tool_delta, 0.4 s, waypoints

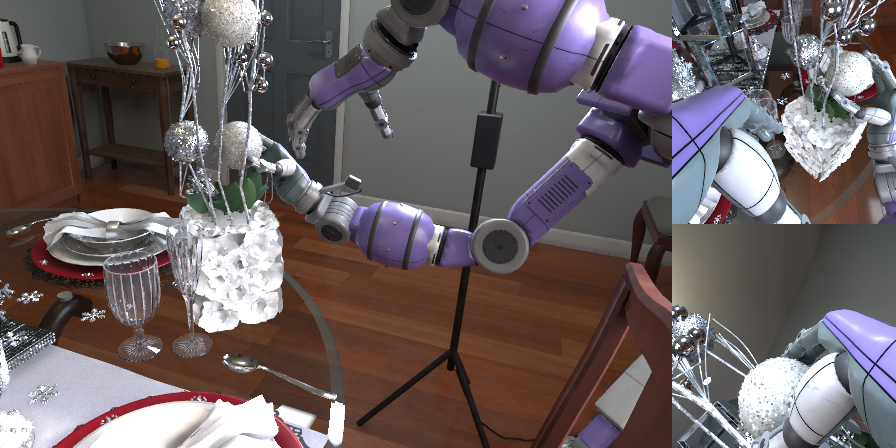R -146 249 892, -66 -47 -59, -46 -38 80, 74, tips 16 3 124, 22 93 126, 4 93 126, -13 87 122. L 18 180 722, 11 90 43, 99 -13 2, 96, tips 15 12 123, 21 -106 124, 4 -106 125, -13 -107 122. Camera 541, 2 40 92, 100 -4 0

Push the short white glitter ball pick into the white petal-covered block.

R489495493500500501485t500525498i499491501m500486499r500497500 L499499501
